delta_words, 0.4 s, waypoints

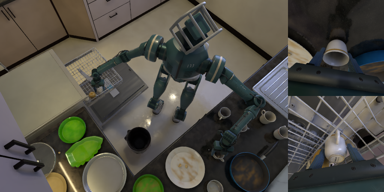R -411 1547 791, 2 94 -33, 100 -1 3, 68. L 485 1274 182, -4 94 -34, 99 -1 -15, 66. Base. Camera 2158, 0 90 43, 100 0 0

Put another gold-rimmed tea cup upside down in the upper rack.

R right 4 up 50 away 9 tipaway 0 L left 2 up 60 near 1 tipaway 0 close 10 B500500500
